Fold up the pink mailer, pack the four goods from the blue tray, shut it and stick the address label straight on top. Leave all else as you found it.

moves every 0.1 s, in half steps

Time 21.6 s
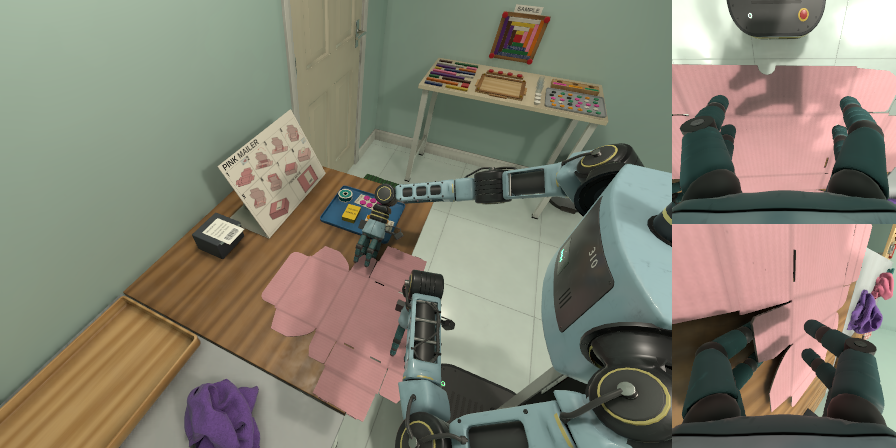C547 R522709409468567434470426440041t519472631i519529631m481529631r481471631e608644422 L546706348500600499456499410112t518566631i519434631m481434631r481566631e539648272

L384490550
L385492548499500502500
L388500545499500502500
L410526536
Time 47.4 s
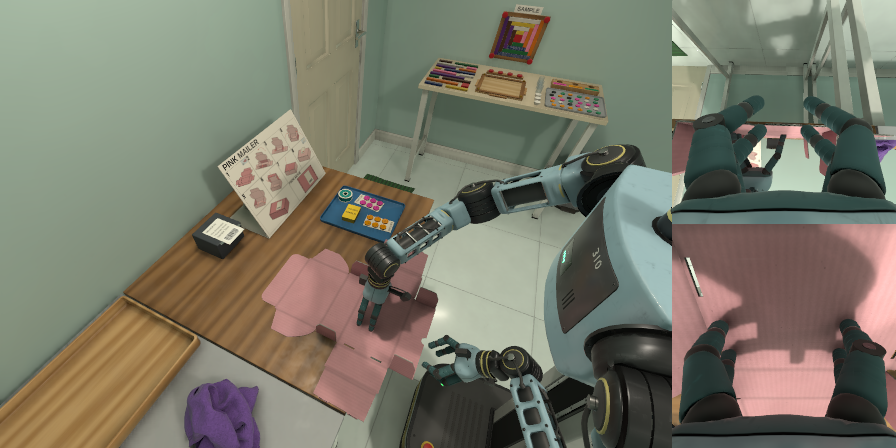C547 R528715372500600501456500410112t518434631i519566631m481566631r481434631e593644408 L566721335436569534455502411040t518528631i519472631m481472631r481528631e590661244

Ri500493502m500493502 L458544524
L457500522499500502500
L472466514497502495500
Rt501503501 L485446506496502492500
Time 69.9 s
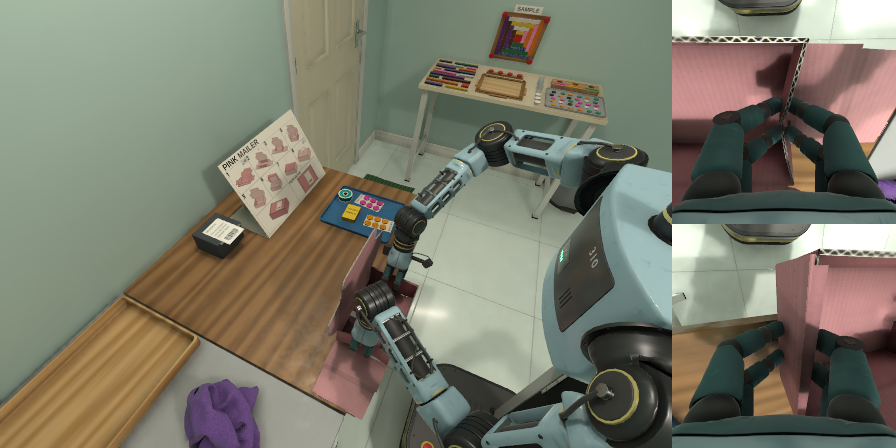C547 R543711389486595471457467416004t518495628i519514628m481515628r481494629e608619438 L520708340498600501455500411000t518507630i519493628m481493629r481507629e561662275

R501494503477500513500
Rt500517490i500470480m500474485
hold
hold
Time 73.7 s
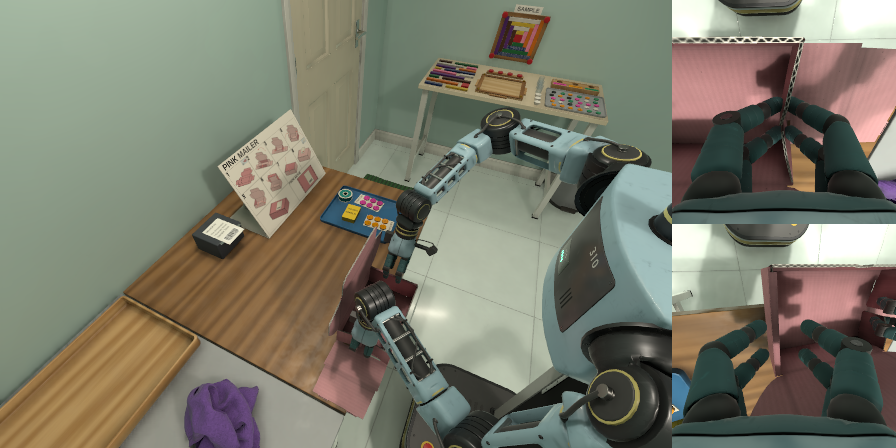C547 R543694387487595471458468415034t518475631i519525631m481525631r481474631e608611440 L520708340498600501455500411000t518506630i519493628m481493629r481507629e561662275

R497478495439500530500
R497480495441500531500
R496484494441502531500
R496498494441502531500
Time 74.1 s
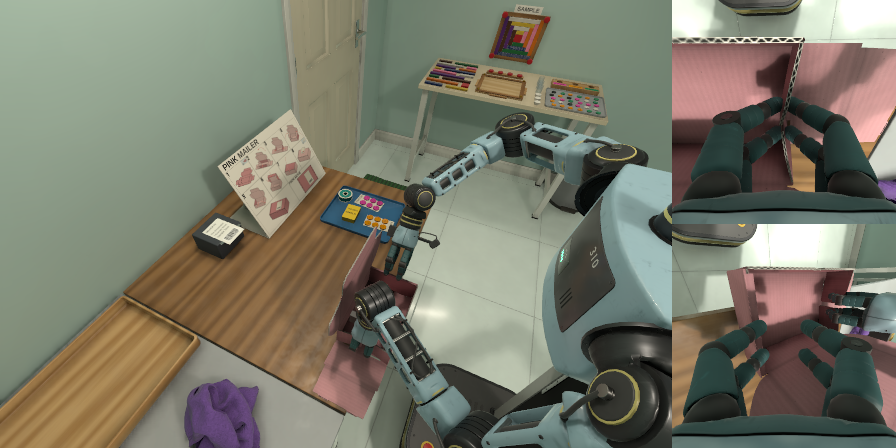C547 R542691386473577442466436431034t518475631i519525631m481525631r481474631e620616443 L520708340498600501455500411000t518506630i519493628m481493629r481507629e561662275

R497512497444502530500
R498524499458502524500
R499530502
R501532503489502507500
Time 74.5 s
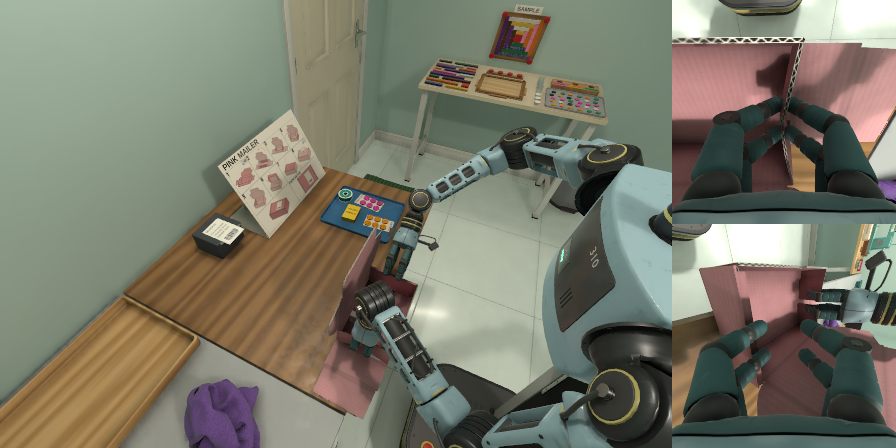C547 R541693386464559428474419447032t518477631i519525631m481525631r481477631e626625441 L520708340498600501455500411000t518506630i519493628m481493629r481507629e561662275

R502532501
R503528499t500495501r500495501
R499518496t500491502r500491502e492504497
R498498493505500497500t500487503r500487503
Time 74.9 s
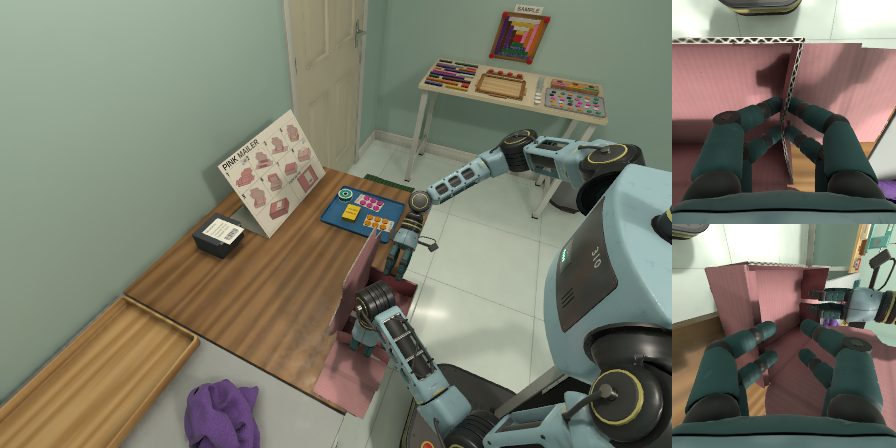C547 R541695386464558427474419448024t518484628i519525631m481525631r481485628e627626441 L520708340498600501455500411000t518506630i519493628m481493629r481507629e561662275

R497478489513500494500t500484503r500484503
R496460488517500493500t500483503r500482503
R497452491518500491500t500486502r500485502
R500460494r500495501
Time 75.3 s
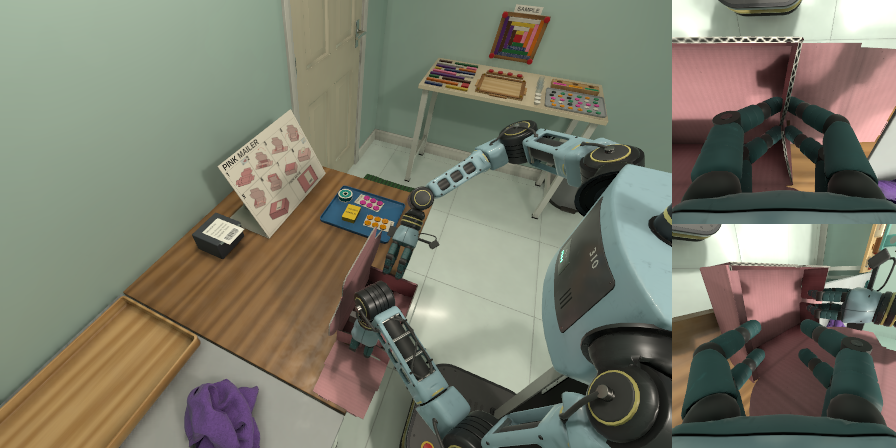C547 R541690385466566433470425441042t518467632i519525631m481525631r481468632e625621443 L520708340498600501455500411000t518506630i519493628m481493629r481507629e561662275

Rt500503500r500504500
R501492496503500499500t500507499r500507499
Rt500507499
Rt500504500
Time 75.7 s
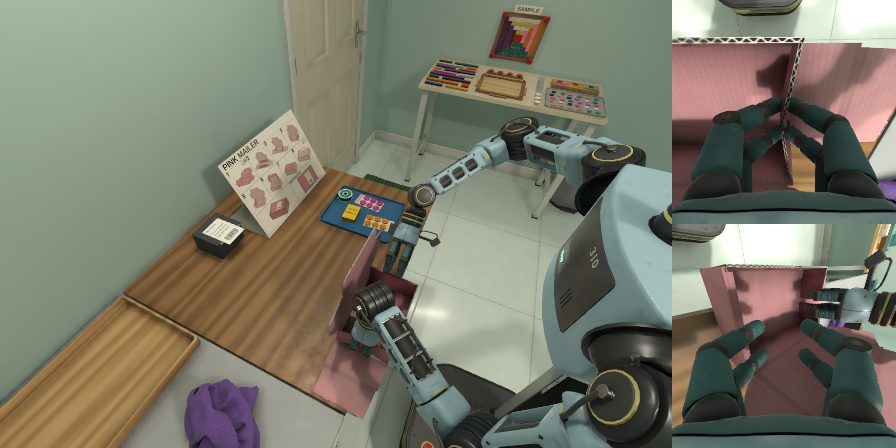C547 R541688385467567434470426440035t518474631i519525631m481525631r481474631e625619443 L520708340498600501455500411000t518506630i519493628m481493629r481507629e561662275

R501498498
Rr500501500
R498500493508500496500t500488500i500513500m500513500r500488500 Lt500493496i500507497m500506497r500494497
R492502487520498490500t500483500i500518500m500518500r500483500 Lt500501500i500501500m500501500r500499500
R487502481530498485500 Lt500502500i500498500m500498500r500502500
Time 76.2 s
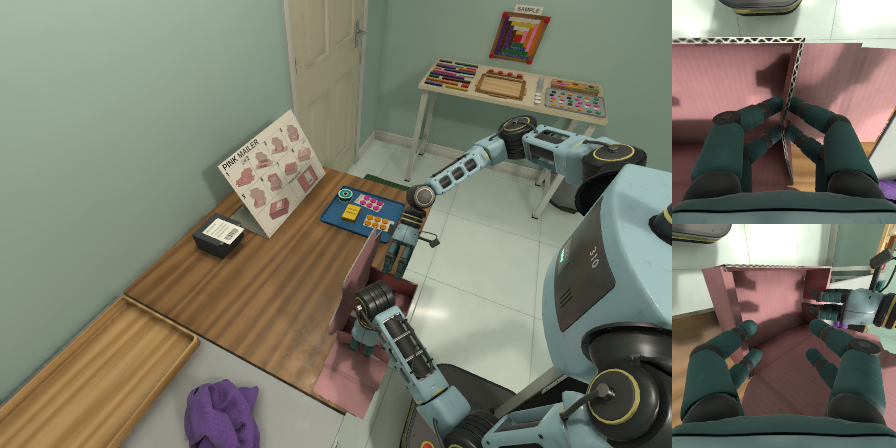C547 R540688384469572438468431436059t518461631i519537631m481537631r481463631e623618443 L520708340498600501455500411000t518508630i519492628m481492629r481508629e561662275

R484502478538498481500m500509500e431464492 Lt500503500i500495500m500496500r500504500
R482502477540500480500e421464484 Lt500511500i500487501m500488501r500511500
R482504477542500480500e416462479 Lt500526501i500474502m500475502r500525501
R482504477542500480500 L499474496t500522501i500479502m500479502r500521501
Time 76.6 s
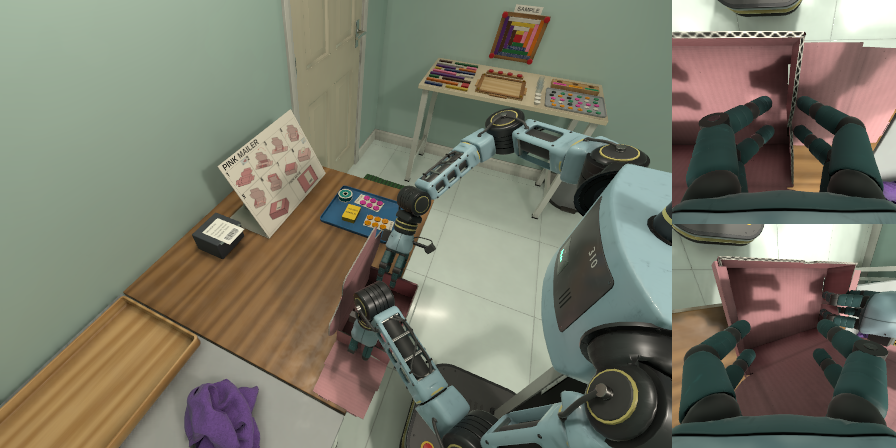C547 R537689381479587455461450422069t518457631i519543631m481543631r481457631e612612441 L520709340498600501455500411035t518526631i519475630m481476631r481524630e561662275

R484504478542500480500 L496430488m500485501
R484504478542500480500 L495402471503500505500t500504500
R482504477542500480500 L501400448508500515500
R483506475542500480500 L509430423513498525500r500502501
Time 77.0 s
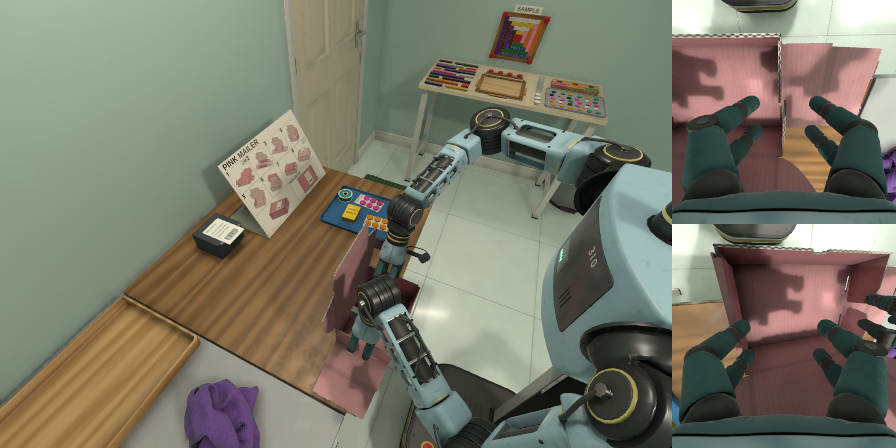C547 R535691378489597477457474413069t518457631i519543631m481543631r481457631e598608435 L519695336493600504455500411051t518534631i519467631m481467631r481533630e559662272

R484510473542500480500 L515466404516498535500e555506379
R487524477537500483500 L518494394518498540500
R489544482532500485500 L521510391522500543500
R494562487522500490500 L522514389521500545500
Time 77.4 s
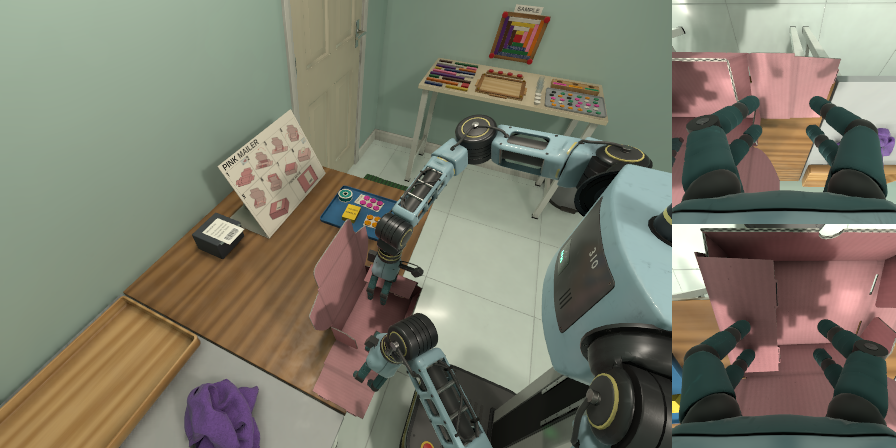C547 R532696374499600497456497410069t518457631i519543631m481543631r481457631e586608424 L521693319472595515456500410051t518534631i519467631m481466631r481534631e570662250

R498572493e472534457 L523516392521500545500
R501580498e484538467 L524518394523500545500
R503592503r500500501 L522524402522500547500
R504604506 L518538413522500547500e618402411
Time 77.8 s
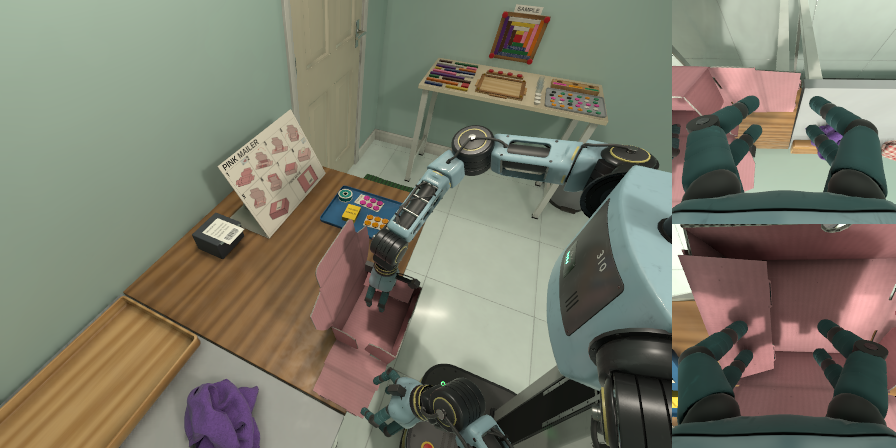C547 R532701373503600506456506410072t518455630i519543631m481543631r481455630e580611417 L524696301448581526456501410051t518534631i519467631m481466631r481534631e587647224

R494504506497500501500t500504502r500503502 L492496531493500489500e473526529
R493498508r500504502 Le439558558
Rt500504501
Rt500502501r500502501
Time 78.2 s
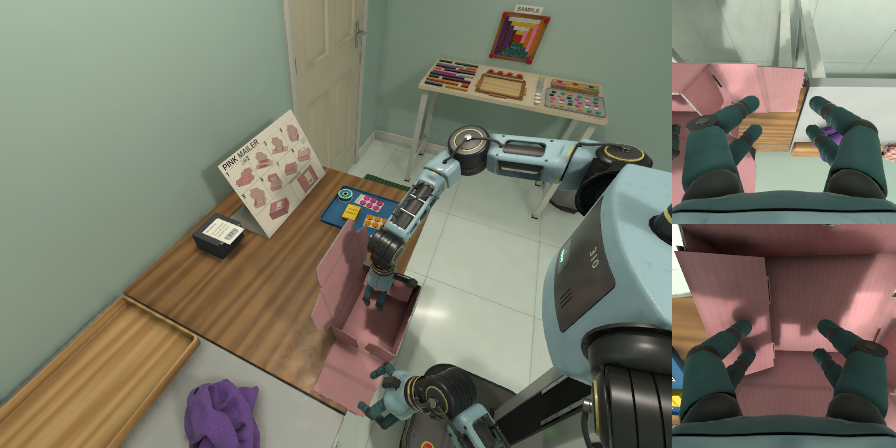C547 R531701374504600506456507411067t518459632i519543631m481543631r481458631e580610416 L522696306454586522457500410051t518534631i519467631m481466631r481534631e586650226

Rt500499500
hold
L501492517497500491500t500490500i500510501m500510500r500489500
Rt500499499 L491482552490500478500t500492499i500511499m500512498r500488498
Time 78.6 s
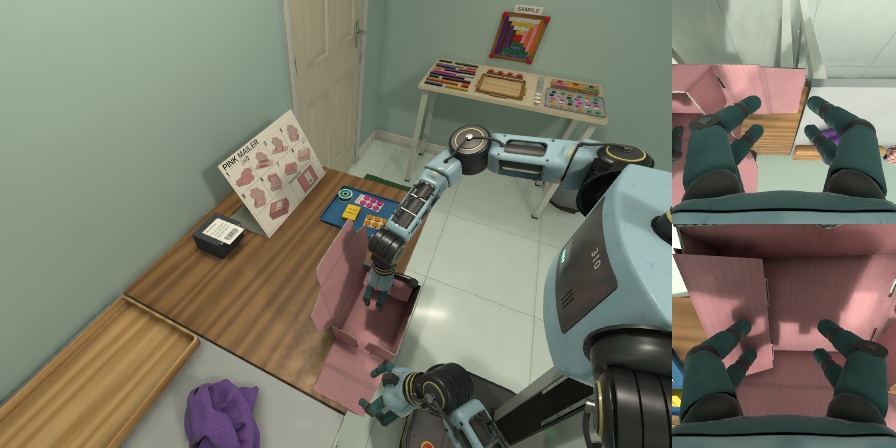C547 R531700374502600506456506410068t518458631i519543631m481543631r481459632e580610416 L523695307457588521456500410042t518529631i519471631m481470631r481530632e584651228

Rr500499500 L484472585484500465500t500497500i500503500m500504500r500496499
L484464604478500457500t500498500i500503500m500503500r500496500
Rr500499499 L484466611477502455500t500487497i500518495m500517495r500482495
L486474613477502455500t500496500i500502500m500502500r500498500
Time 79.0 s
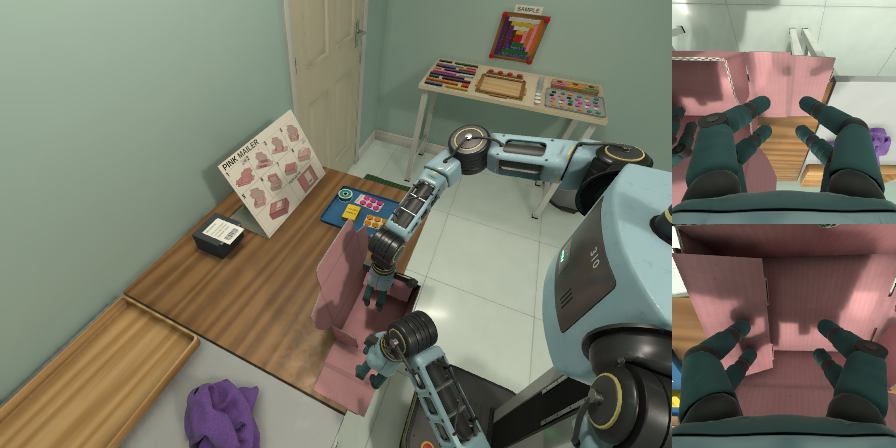C547 R531700374502600505456506411069t518458631i519543631m481543631r481459631e580610416 L520691323478597511457500410022t518520630i519482629m481482629r481518629e568661250

Rr500498499 L487492609478502457500t500493499i500510498m500510498r500490498
L489516602482502460500t500504501i500493502m500493502r500507502
Rt500500501r500497500 L493542578487502470500t500504501
L498566546
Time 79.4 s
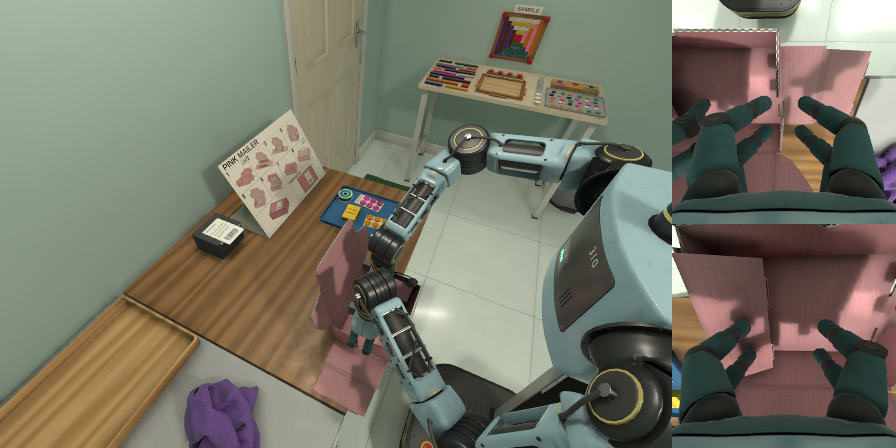C547 R531700374503600505456506411068t519458631i519543631m481543631r481458631e580610417 L518694339500600500456500410028t518523631i519479630m481478630r481521630e557660274

L500576519498500493500m500497501
L503576503e518508502
L503566499
L503554497
